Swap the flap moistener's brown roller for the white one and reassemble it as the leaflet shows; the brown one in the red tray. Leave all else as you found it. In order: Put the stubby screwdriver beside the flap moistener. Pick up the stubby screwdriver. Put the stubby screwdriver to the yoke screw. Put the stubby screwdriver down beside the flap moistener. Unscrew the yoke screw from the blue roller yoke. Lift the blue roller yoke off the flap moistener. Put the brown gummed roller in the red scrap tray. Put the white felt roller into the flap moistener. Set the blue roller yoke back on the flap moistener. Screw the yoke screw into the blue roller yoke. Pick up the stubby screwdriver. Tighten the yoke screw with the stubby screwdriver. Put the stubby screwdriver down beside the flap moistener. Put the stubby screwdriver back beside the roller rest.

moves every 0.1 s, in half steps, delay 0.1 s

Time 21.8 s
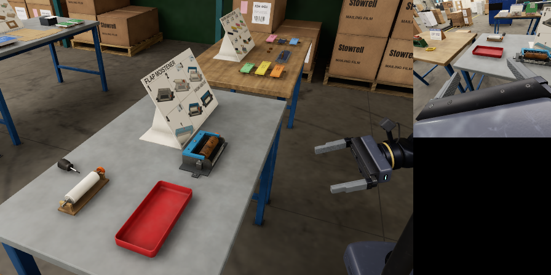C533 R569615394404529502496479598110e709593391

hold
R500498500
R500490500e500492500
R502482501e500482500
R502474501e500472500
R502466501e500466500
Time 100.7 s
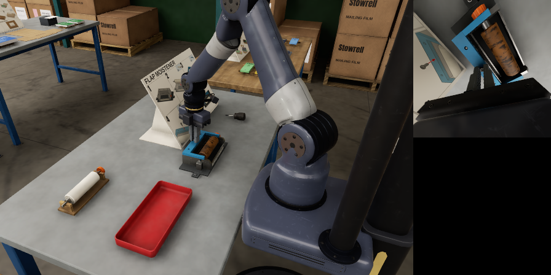C533 R490657488500600500587500450016e523529451

R502500501
hold
R503500499500500500500
R501498498
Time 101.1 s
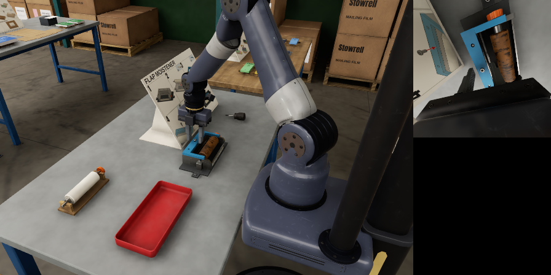C533 R491657488500600500591500458037e523529451

hold
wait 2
R501502498500494500500
R501506498500490500500
R501510498
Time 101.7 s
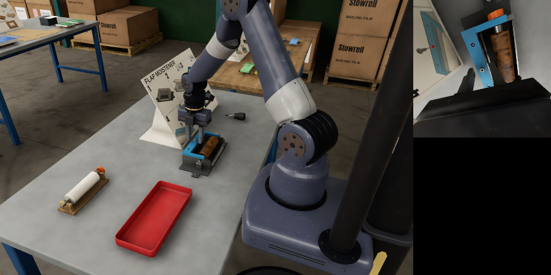C533 R490658488500600500592500462037e522529451

R500512500500498500500
R500508500
hold
hold
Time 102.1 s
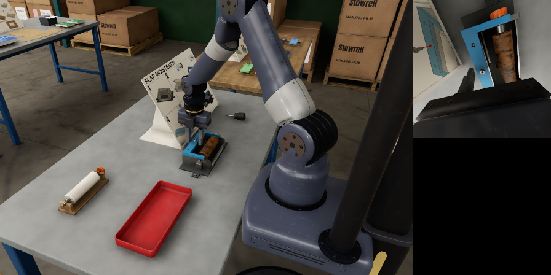C533 R490659488500600500593500463037e521530452

R501498498500500500463
hold
hold
R502500501
hold
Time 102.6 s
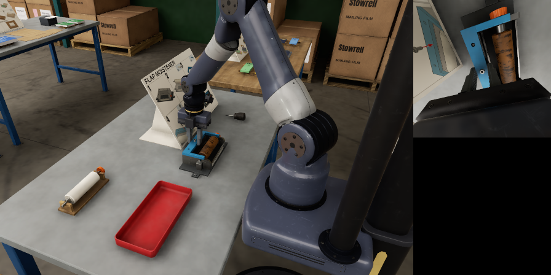C533 R490659487500600500593500463026e522530452

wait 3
R502492501
R502484501
R502472501
R503462499
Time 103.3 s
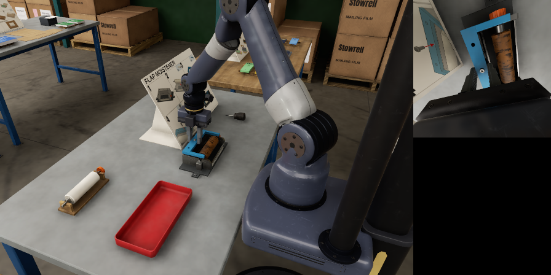C533 R490656488500600500593500463026e523528451

R513460489
R527460479
R553472462
R575486449
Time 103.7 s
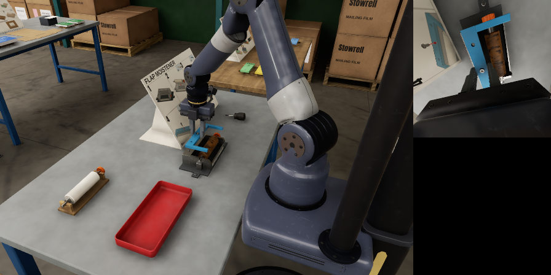C533 R498649482500600500593500463026e529522444

R590500446
R597510450
R598518468
R596524487
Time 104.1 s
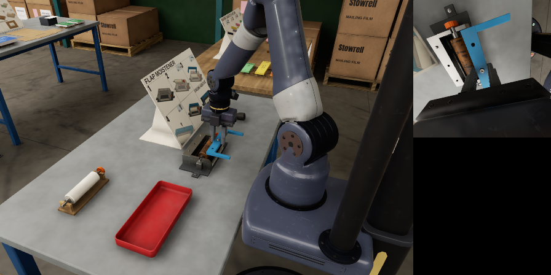C533 R519651473499600500593500463026e539517440

R583526517
R568528545
R548532575
R531534593
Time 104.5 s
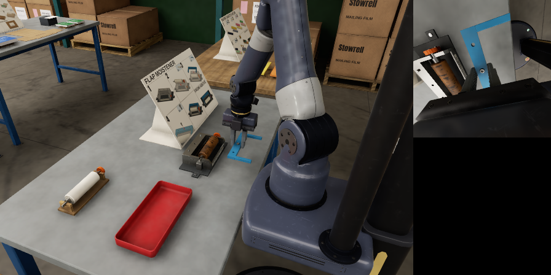C533 R532658484500600499593500463026e544520450

R514538590
R503542574
R499542546
R499540521
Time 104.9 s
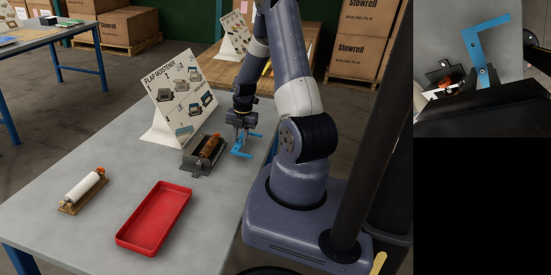C533 R533666497500600499593500463026e543530464

R499530506
R499518502
R500508500
hold
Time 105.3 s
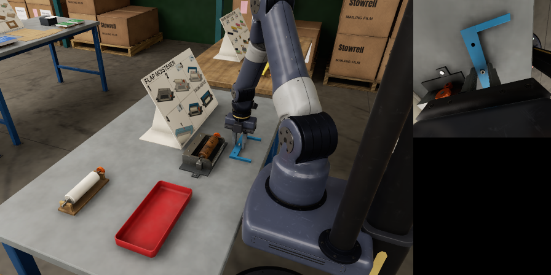C533 R533670498500600500593500463026e542533467

hold
R500504500500500500512
hold
hold
hold
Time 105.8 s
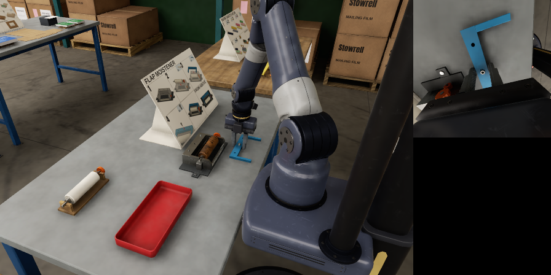C533 R533671498500600500593500463038e542533468

hold
hold
R501490498
R501480498
R499468497503500499500
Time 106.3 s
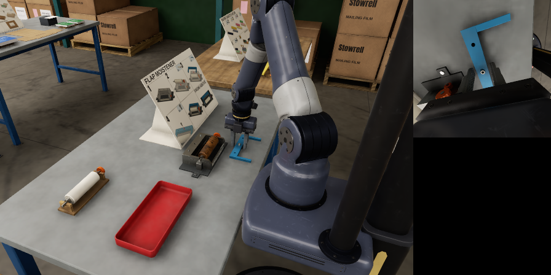C533 R533668498500600500593500463038e543532466

R500458493504500500500
R496444475509500501500
R492436455516500500509
R481440438519500500500
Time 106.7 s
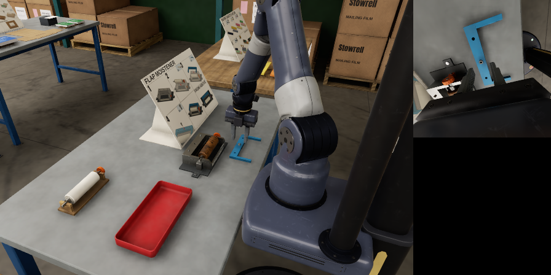C533 R531656491500600509593504463042e544522454

R473448428519502500500
R460458430519502500500
R450470440519502500500
R437486458518502501500
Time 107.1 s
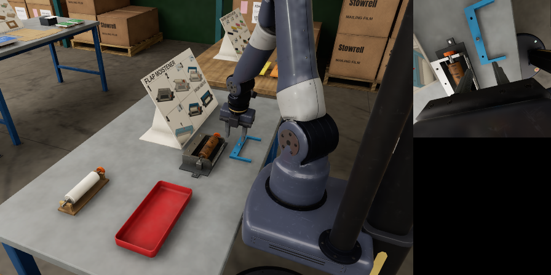C533 R524648478501598522592508463047e543514435

R429502479515502502500
R426514503515502502500
R429522518516502500500
R445520518512502500500
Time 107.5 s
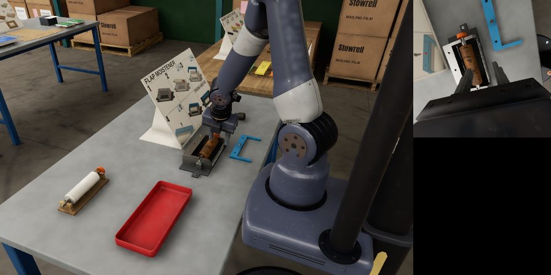C533 R507651478501594534592512463047e532517435

R464514514509500501500
R483506509
hold
hold
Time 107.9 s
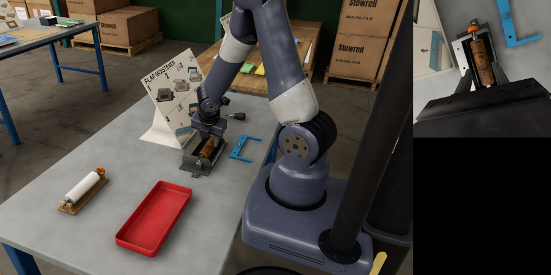C533 R503653479501593537592514464047e527519436

hold
R500500500
hold
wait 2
R501516505
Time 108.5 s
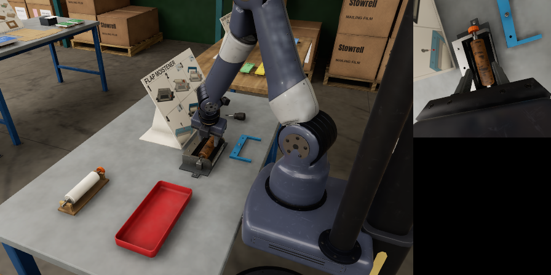C533 R503653479501593537592514464047e527520436

R500534512
R501542514500502500500
R502538513
R501530510
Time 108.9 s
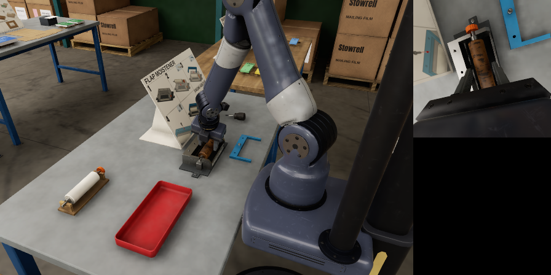C533 R503661481501593536592513463047e521525443

R500518507
R500508504
R502502501
hold
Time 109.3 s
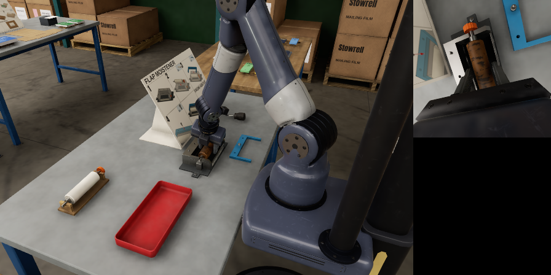C533 R503663482501593536592513463047e520527445

R503500499500500500460
R502500501502500501460
R500498500500500500460
R501498498500500500464
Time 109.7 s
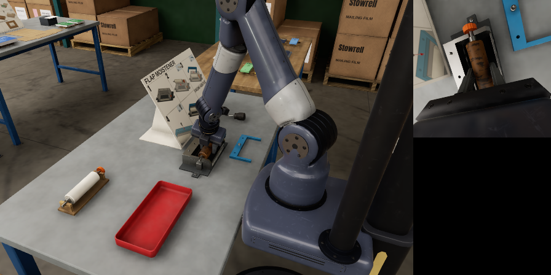C533 R503663482501593536592513463035e519527445

hold
hold
hold
R500486500
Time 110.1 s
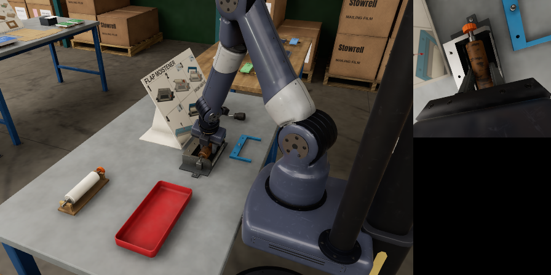C533 R503663482501593537592514463035e519527445

R500472500
R501456498
R500444493
R490440473
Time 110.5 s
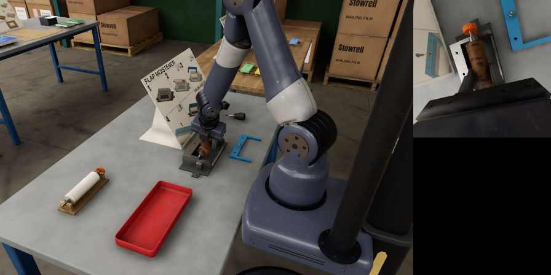C533 R503655482501593537592514463035e525521439

R477444452
R466458431
R458470417497498501500
R455482408
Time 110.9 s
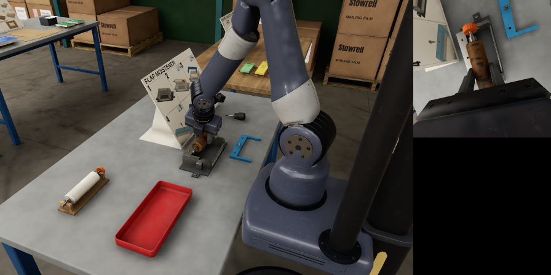C533 R495645466501593537592514463035e529516426

R452490404
R452498404
R451502406
R453508407
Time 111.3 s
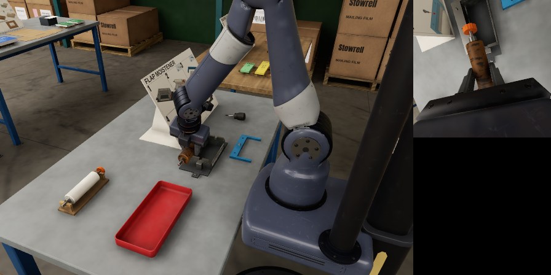C533 R485644446501593537592514464035e525516416

R453514407
R453518407499500502500
R453524407
R455528408
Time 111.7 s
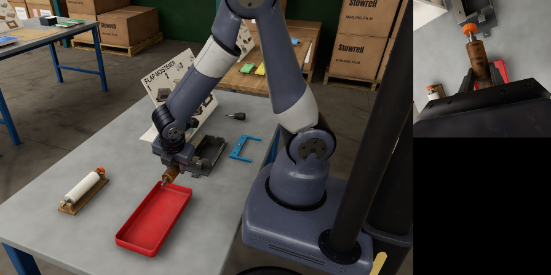C533 R476648428501593537592514464035e517519407

R455532411
R462532424
R467530434
R476522453
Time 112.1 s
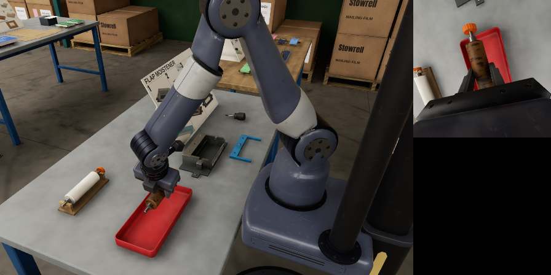C533 R466655410501593537592514463035e507526397

R485514470
R494506487
hold
R502498501
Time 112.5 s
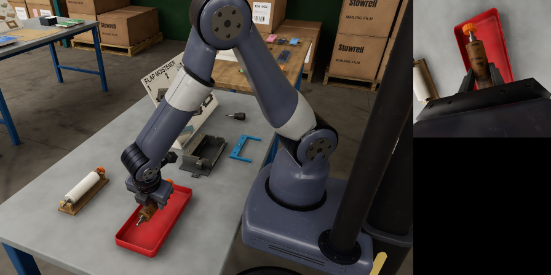C533 R465657407501593537592514463035e505528394

hold
hold
hold
R503498502
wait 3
R504506498500492500500
R507516492500484500500
R505528491500486500500
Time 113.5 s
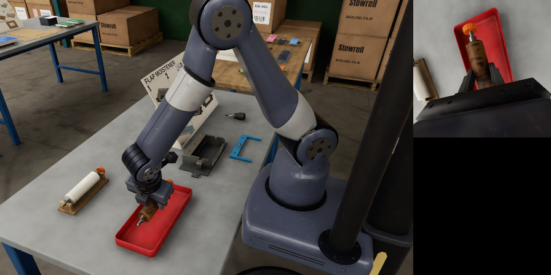C533 R465658406499593537593514467035e505529394

R504538493500490500500
R504536498
R503530499
R502520501
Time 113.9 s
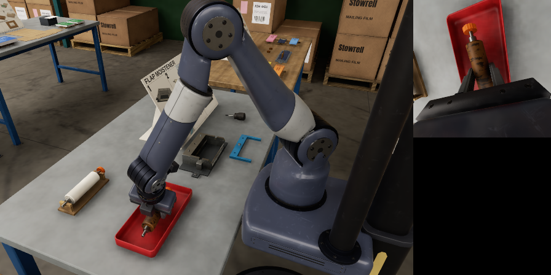C533 R466666405497593537595514473035e499533392

R502514501
hold
hold
R502502501
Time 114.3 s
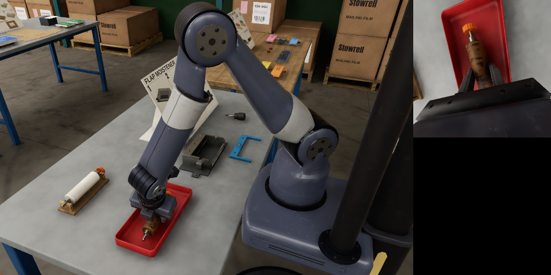C533 R466668405497593538595514473035e498535391

hold
R502502501497500501510
R502502501497500501509
hold
hold
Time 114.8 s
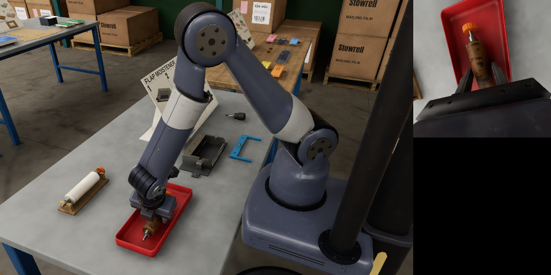C533 R466668405497593537595514473044e498535391

hold
hold
R503492499
R503480495
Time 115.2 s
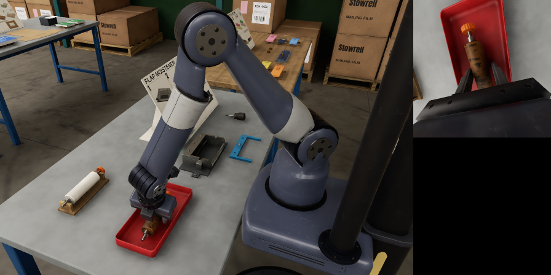C533 R466667405497593536595514473044e499534391

R504464489
R502454485
R491450488497500505500
R474450494494498510506
